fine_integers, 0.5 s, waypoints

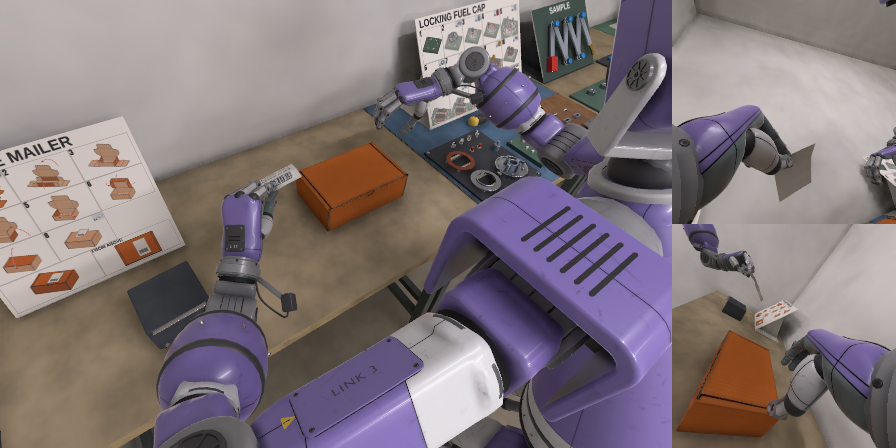R 572 -118 986, 17 38 -91, 31 86 41, 59, tips 15 10 124, 21 85 126, 4 84 125, -12 83 121. L 454 273 1076, 63 -74 -24, -35 0 -94, 0, tips 15 -41 124, 17 -52 126, 6 -45 63, -10 -43 56. Base. Camera 37 446 1520, 51 -39 -77, -57 -82 3
57159,-11776,98570,5304,29296,6243,5908,1532,1050,12422,2081,8531,12562,373,8385,12522,-1226,8305,12134,45434,27337,107565,-10716,20130,-17511,0,1511,-4090,12427,1652,-5190,12562,624,-4475,6337,-1040,-4327,5645,0,0,0

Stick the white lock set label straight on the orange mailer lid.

59100,-10768,97189,4925,30453,2753,4295,1536,1857,12420,2078,7630,12563,376,7469,12527,-1224,7502,12137,49585,14774,108012,-11339,19615,-18114,0,1689,-4785,12218,1766,-4454,12286,624,-4478,6331,-1039,-4334,5647,-3,-3,-1
